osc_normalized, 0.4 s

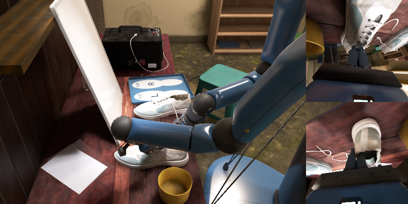R 395 15 58, 42 6 -91, -12 99 1, 8. L 435 76 99, -43 -53 -73, 51 -81 30, 10. Base. Camera 293 772 825, 19 -78 -60, -97 -25 1

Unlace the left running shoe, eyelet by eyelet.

[0.000, 0.000, 0.000, 0.000, 0.000, 0.000, 1.00, 0.091, 0.030, -0.058, 0.000, 0.000, 0.000, 0.79, 0.000, 0.000, 0.000]
